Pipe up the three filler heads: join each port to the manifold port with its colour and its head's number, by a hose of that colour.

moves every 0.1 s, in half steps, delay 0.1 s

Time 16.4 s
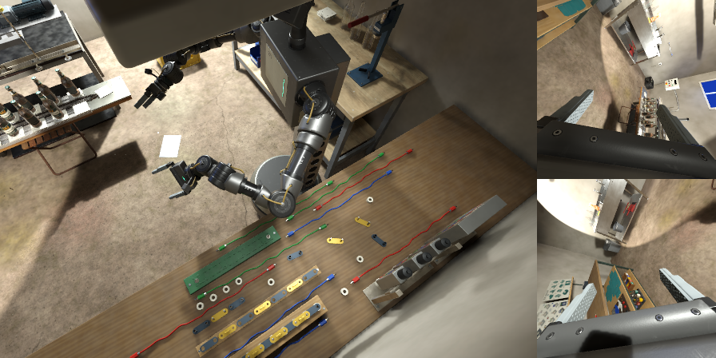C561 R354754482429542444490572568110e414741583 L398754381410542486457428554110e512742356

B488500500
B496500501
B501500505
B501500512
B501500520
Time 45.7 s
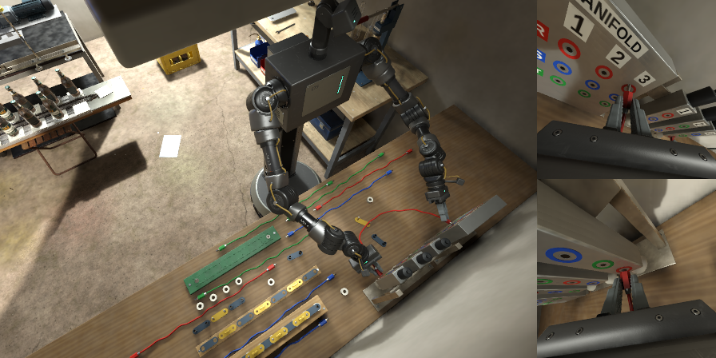C561 R613797307567567467427550454016e516754365 L682773353526544414427450453014e672758476

R525510453497504497500 L541510450
R529510448 L545510445496494501500
L546506447
R522510457 L544502453
R516508469 L534496467496496499500
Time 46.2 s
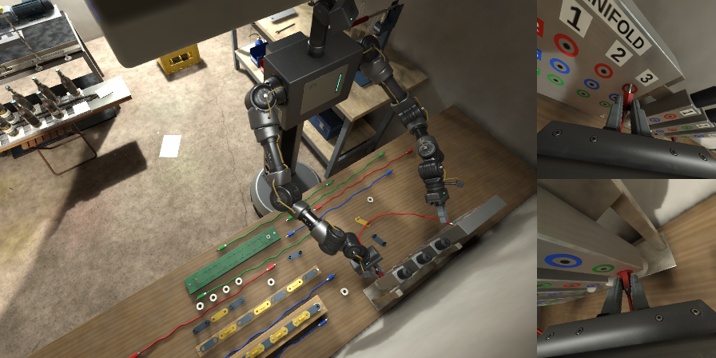C561 R614797305567567467427550453016e521751365 L682775352526544414428450452014e670758473

R507504483499504497500 L523490480497498501500
R501502498500502500500 L513484492
R495498509500500500500 L506482502497500501500e513492511
R495498509e482504498 L504484501
R495498509
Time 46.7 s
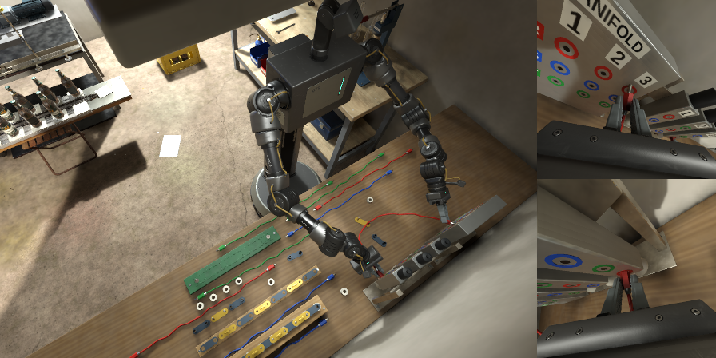C561 R614797305567567467427550453016e516754365 L682774352525545414428450452014e672758475

hold
hold
hold
R504502493500500500500 L512500487498498499500
R514506477499502497500 L523504474
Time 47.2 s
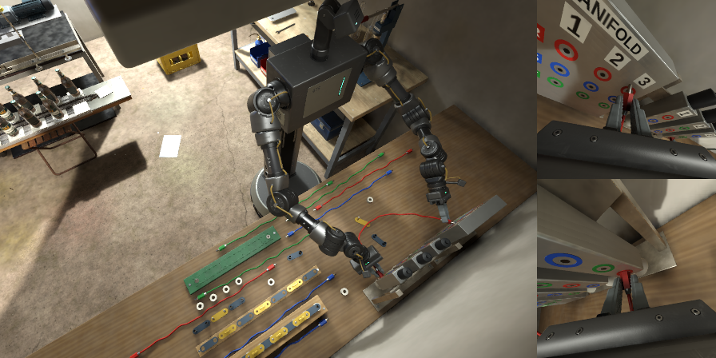C561 R614797305567567467427550454016e515754365 L682773352526544414428450453014e673757476

R521510460 L534508460498496499500
R526512450497504497500 L540512452496494499500
R527512448 L543514451
R526512452 L540512454
R519510466 L531506470501498503500
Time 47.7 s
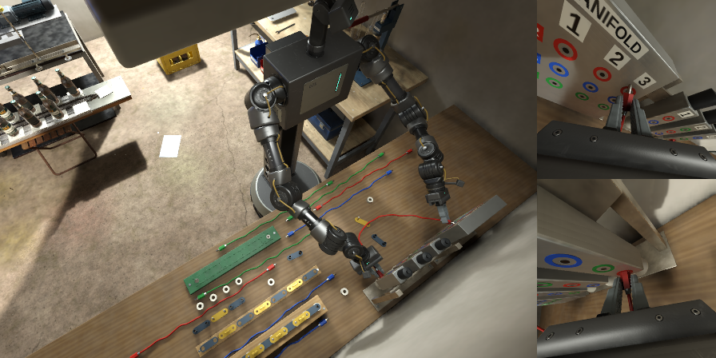C561 R614797305567567468427550453016e521751365 L682774351527542413427450453014e670757473

R510506482498504499500 L519498485503500503500
R503502497500502500500 L509494497
R498500508502500501500 L502490507501500503500
R497498510 L500490506
R496498507 L499494504500500500500
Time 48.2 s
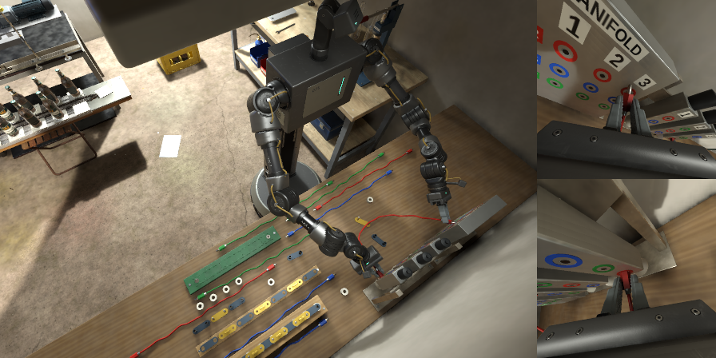C561 R614797305567567467427550453016e516754364 L683773352526544414428450453014e672758475

hold
hold
hold
hold
hold
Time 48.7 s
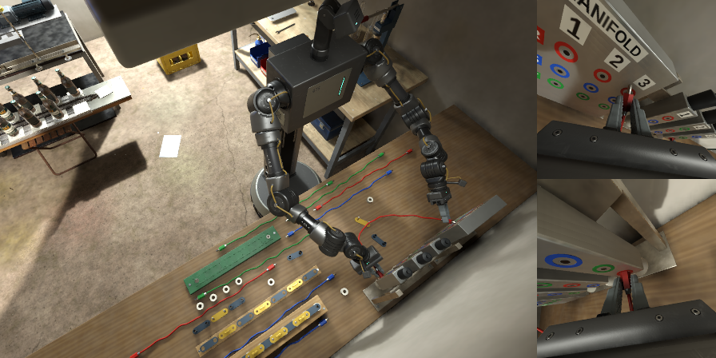C561 R614797305567567467427550453016e516754365 L683773352526544414428450453014e672758476

L496494505
L496494507
hold
hold
hold
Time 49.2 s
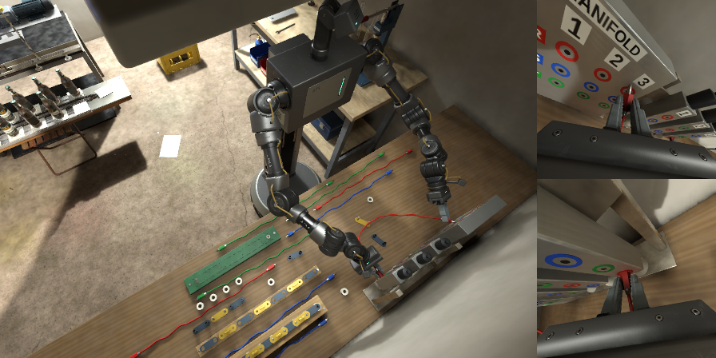C561 R614797305567567467427550453016e516754365 L682773353526544414428450452014e672758476

L497498503500500500511
hold
hold
hold
hold
hold
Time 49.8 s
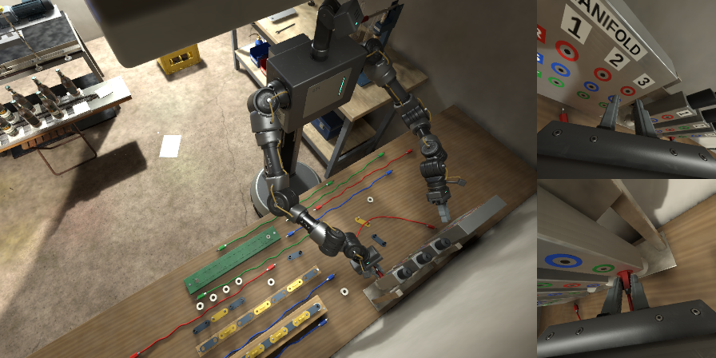C561 R614797305567567467427550453016e516754365 L682773353526544414428450452025e672758476

hold
hold
L500498500508506507500
L501500496517514512500e513464471
L502498494524518516500
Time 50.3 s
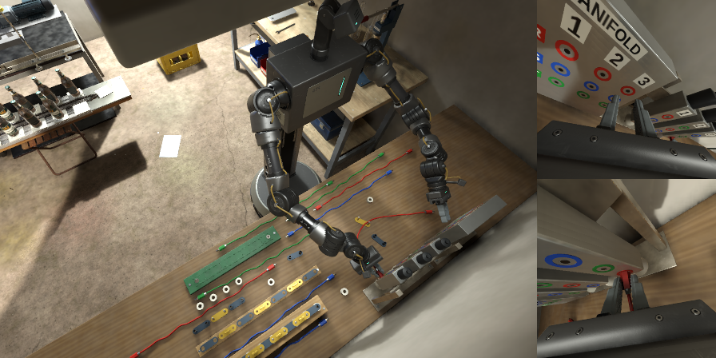C561 R614797305567567467427550453016e516754365 L682773352524546415428450452025e672757476

L499500496528518517500
L499500497526518517500
L498498499524516516500
L497498501515510511500
hold
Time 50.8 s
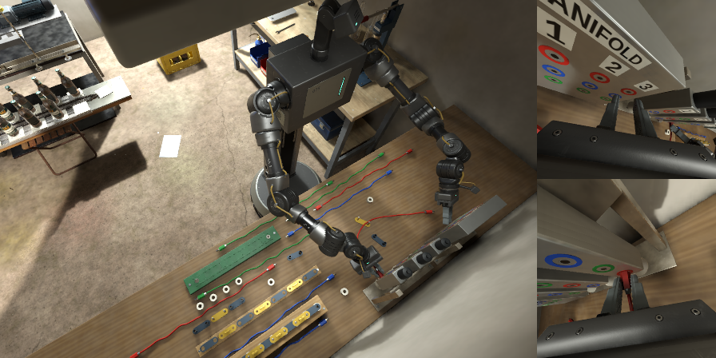C561 R614797305567567467427550453016e516754365 L683774351506564423428450453025e675745465

L499498504502502501500
L499496504
hold
L497498503500500500475
hold
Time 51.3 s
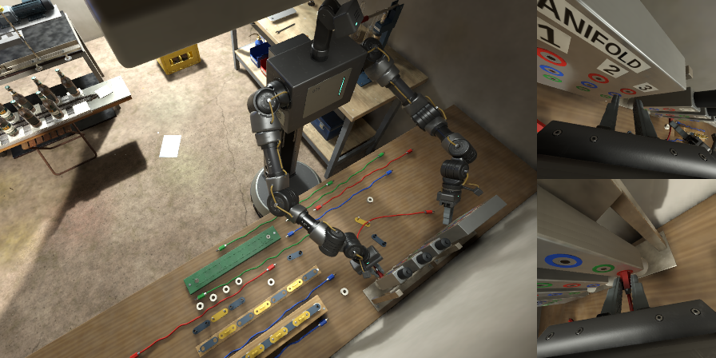C561 R614797305567567467427550453016e516754365 L683774351502567425428450453025e675743463

hold
hold
hold
hold
R495500509500498500510 L499498504500500500525
R495500509500498500509
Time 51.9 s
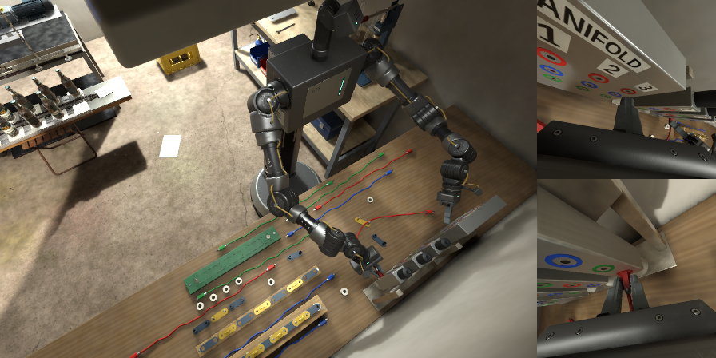C561 R614797305567567467427550453016e516754365 L683774351502567425428450453000e675743463

hold
hold
R497496503502500501500
hold
R492494504 L496498511501498498500
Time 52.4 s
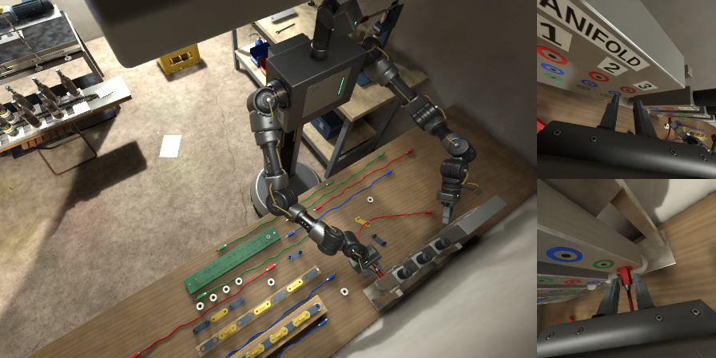C561 R613796307567567468427550453025e515755365 L682773351502567425428450453025e675743463

R479484512500502500500 L485494533501496498500
R469474519 L484500550503490497500
R466468523 L492512552508478496500
R470468516 L503526545512468495500
R476470509498500499500 L510534535514464494500
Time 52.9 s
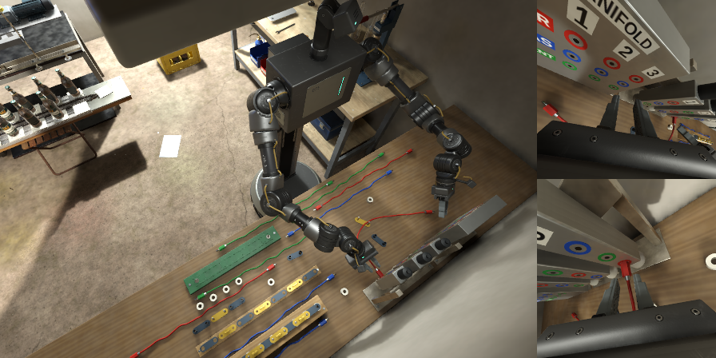C561 R608791310567567467427550454025e510757365 L681774360511569428432453445025e676747468

R479468506499502497500 L514538528514464494500
R481458507497504495500e470496495 L515540526513464492500
R483442507497506491500 L516542528513462492500
R484430510493506487500 L514542530513462492500
R484418510492508485500 L514544528514462494500
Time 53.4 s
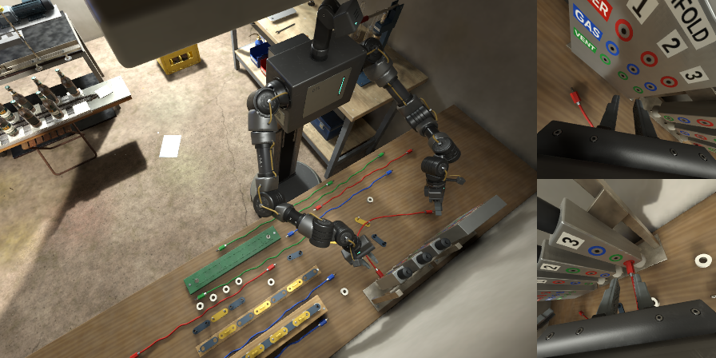C561 R603782312568563464428552455025e503756364 L684784366534574443449463422025e672751468

R485412508491512482500 L514546528514464494500e476510476
R486410506491514482500 L515546526515464492500
R486414506491516481500 L516546528515462492500
R482424503495518482500 L516548528514462494500
R480440498500520481500 L516550528514462494500
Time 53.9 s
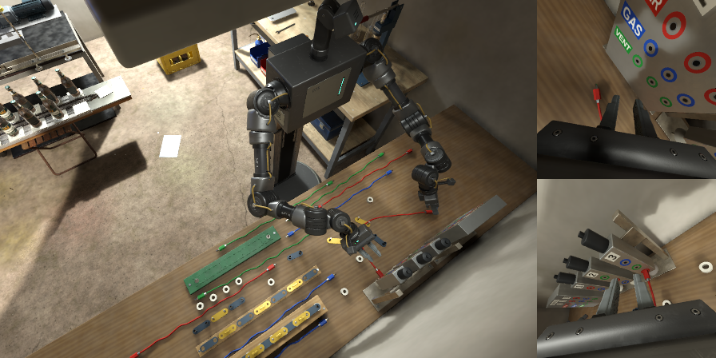C561 R600762313572551452431559458025e497757364 L688794373552578465473475407025e667754462

R479460493504522482500 L516552528515464492500
R478476489505522483500 L514554528513464492500
R476486488509522484500 L514554528513464492500
R477492486509522486500 L511550524513466493500
R482496490508518488500 L509536519510474495500
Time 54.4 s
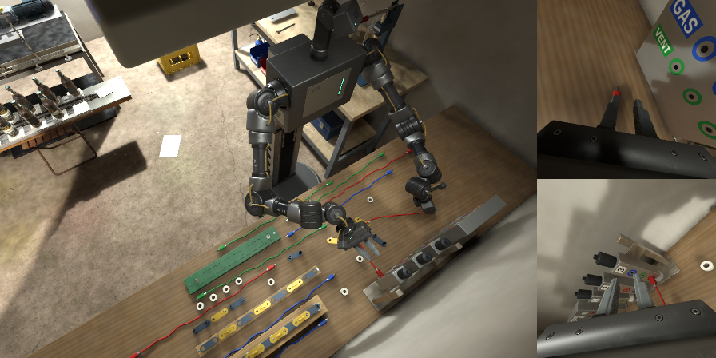C561 R594754311569543442433569473025e494760366 L691807379563577490501487401025e660755457

hold
hold
L500500500
hold
hold
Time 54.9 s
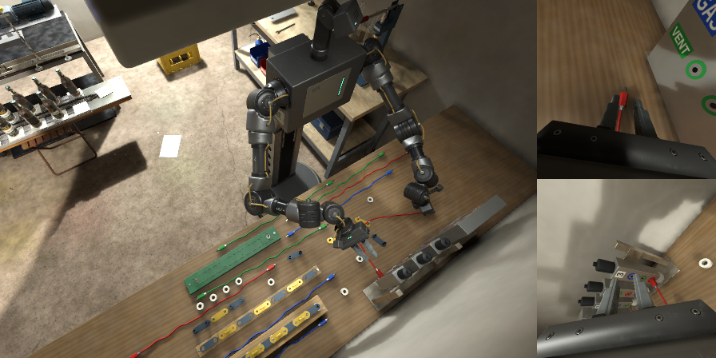C561 R593754311567542439435573479025e494762368 L692810381565576498509490401025e657755453

hold
L501500498
L503500497
hold
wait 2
L508520502510500501500
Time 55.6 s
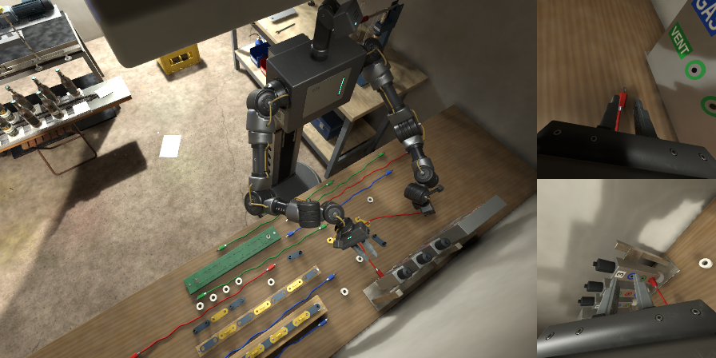C561 R593754311567542439435573479025e494762368 L692810380565576498509490401025e657754453

L517540505518502504500
L517550505518502504500
L510544503510502501500e481484473
L502526501e486490483
L500510500e494496494
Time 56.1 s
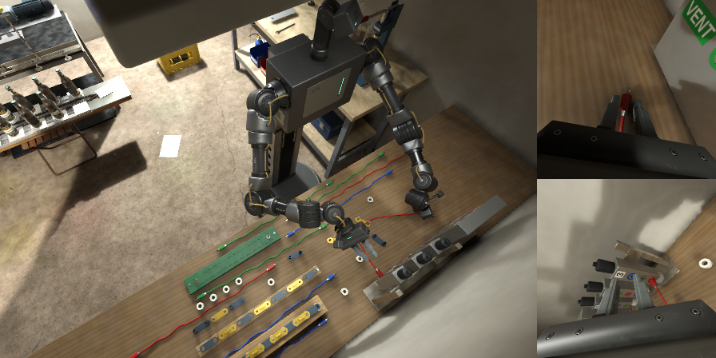C561 R593754310567542439435573479025e494762368 L695819381564576505508500400025e654751448

hold
hold
hold
L502500501500500500475
hold
hold
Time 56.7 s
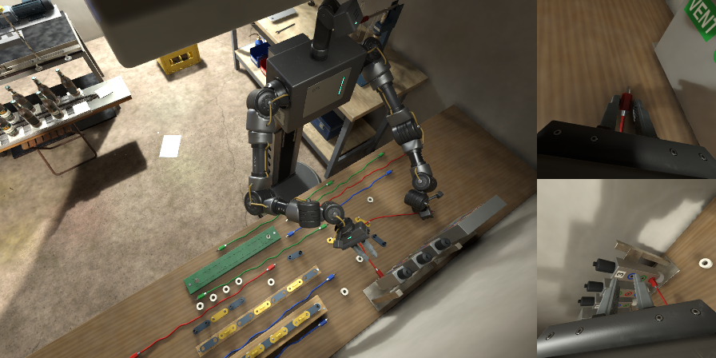C561 R593754310567542439435573479025e494762368 L695820381564576505508500400025e653750447

hold
hold
hold
L496472499497500501500
L494442498494500500500
L495414496487500500500
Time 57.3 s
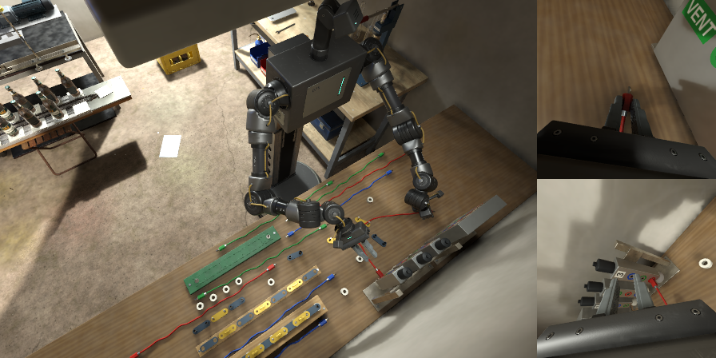C561 R593754310567542439435573479025e494762368 L695817381564577504508499400016e654751448

R499498502 L497406495485502500500
L502400488481508500500
L505400478477514501500e526502523
L507410471472520502500
L509420465468524501500
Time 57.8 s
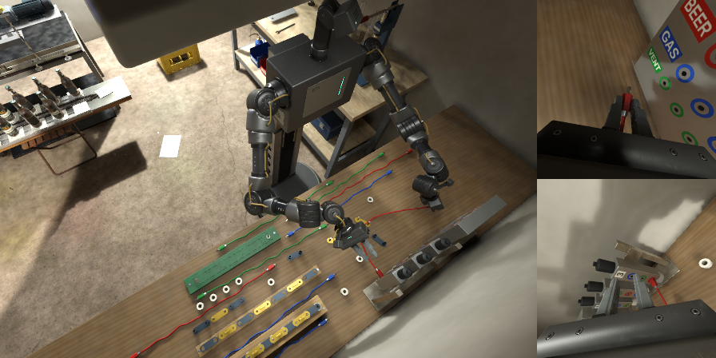C561 R593754311567542439435573479025e494762368 L695795378563577489502484401016e660753454

L508432467468526501500
L503436470468528501500
L498438474470528503500
L492438479470528503500
L486440485470528503500e544490554
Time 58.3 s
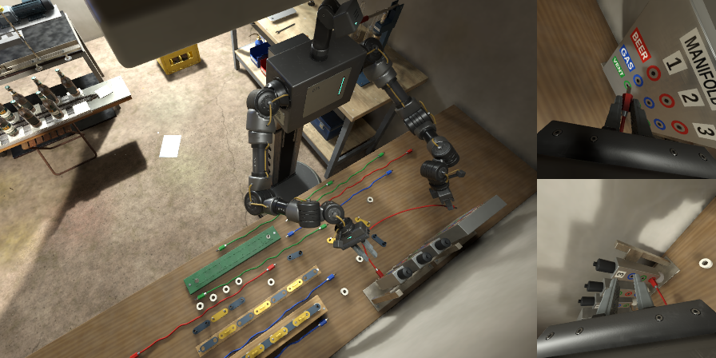C561 R593754311567542439435573478025e494762368 L695779371557571458482460410016e669751463

L480438491468530501500
L476438497468530501500
L472440502470528503500
L470440503470528503500
L469440505470528503500
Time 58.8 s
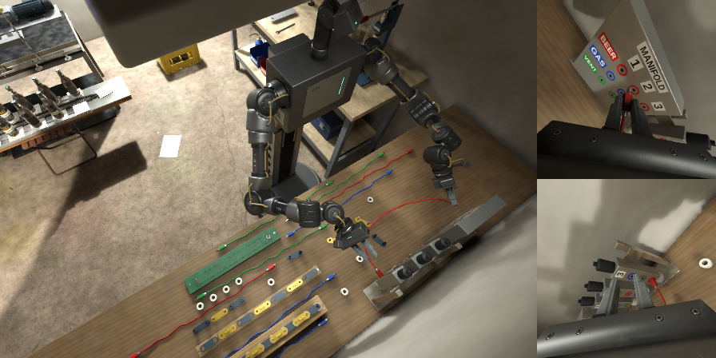C561 R593754311567542439435573478025e494762368 L690765369543557430464440429016e678750476

L472442504470526501500e524498558
L474448504475522500500
L482468503483514501500
L493484502
hold
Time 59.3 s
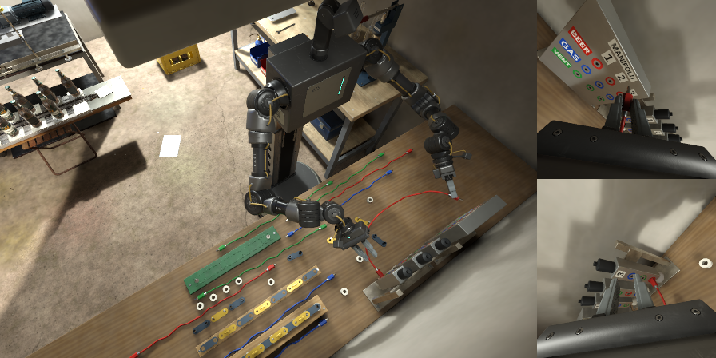C561 R593754311567542439435573478025e494762368 L685754370529543414454428448016e683750487

L500500500
hold
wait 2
L499502502
hold
L500502500
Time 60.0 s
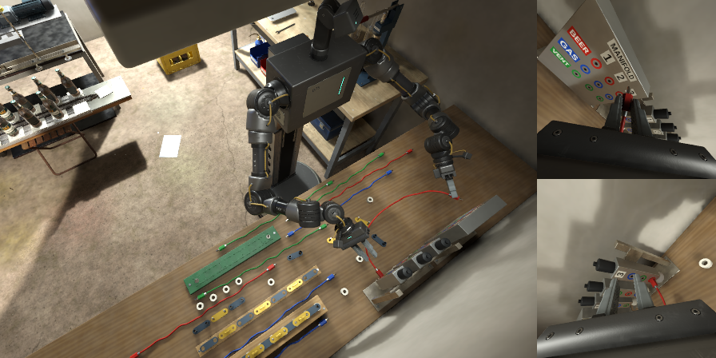C561 R593754311567542439435573479025e494762368 L685754370529543414454427449016e683750488

hold
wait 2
L491500495508512496500
L487504489514522494500
L481506486521530492500
L484508484523530495500
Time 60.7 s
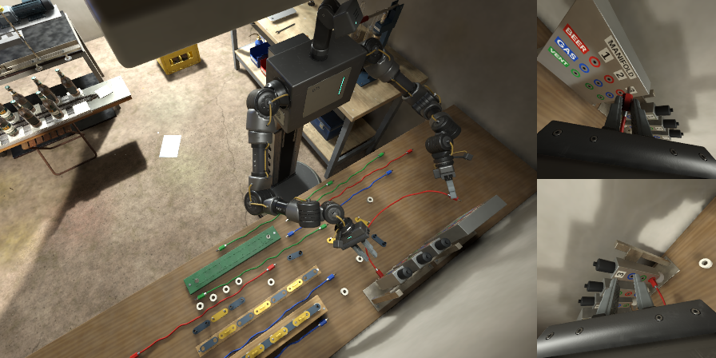C561 R593754311567542439435573479025e494762368 L683754369525545414450430449016e683748487

L486510483526528496500
L493514483527526500500
L495520482530524503500
L497524482532522506500
L500530479534520506500
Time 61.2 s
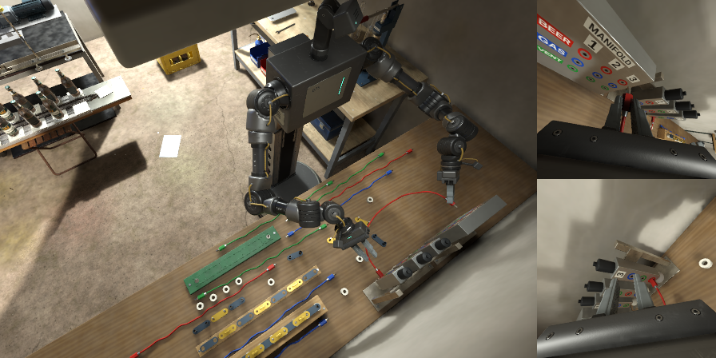C561 R593754311567542439435573479025e494762368 L681758365507562422437442449016e685738477

L499536477531518508500
L496544474525512506500
L490548472518508504500
L489550474
L490544478
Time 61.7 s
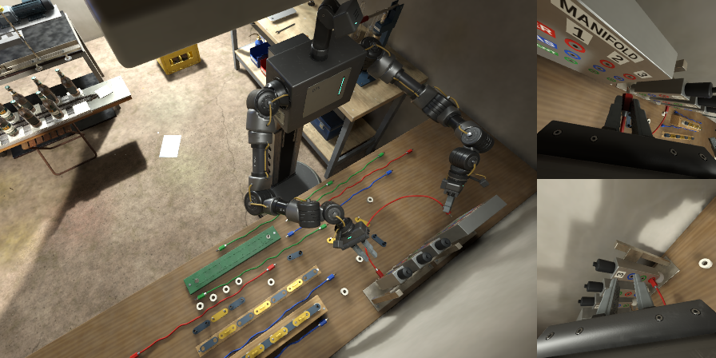C561 R593754310567542439435573479025e494762368 L680766360494578437433451445016e680729462

L493530487
hold
hold
hold
hold
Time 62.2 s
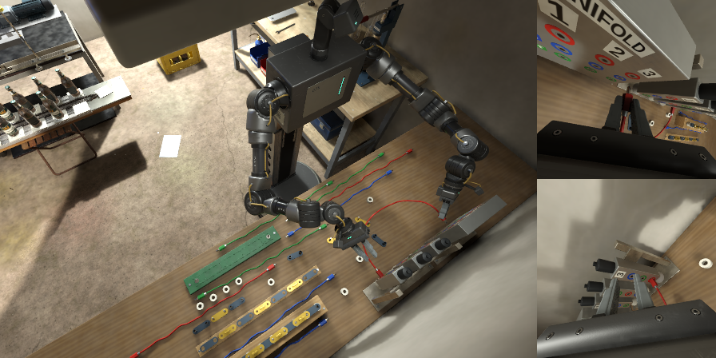C561 R593754311567542439435573479025e494762368 L679773357494578438432451445016e677731459

hold
L500498500
hold
hold
L504502493489500494500
L508504488479500487500
